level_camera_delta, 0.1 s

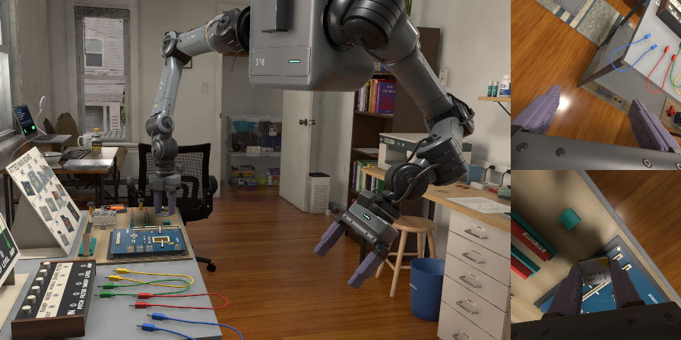R -288 436 1552, 0 100 0, 96 0 -28, 39. L 171 346 881, -59 80 -10, -51 -28 81, 94. Camera 517, 1 18 98, 100 -3 0

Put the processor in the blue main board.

R504500457500535500490 L500500500
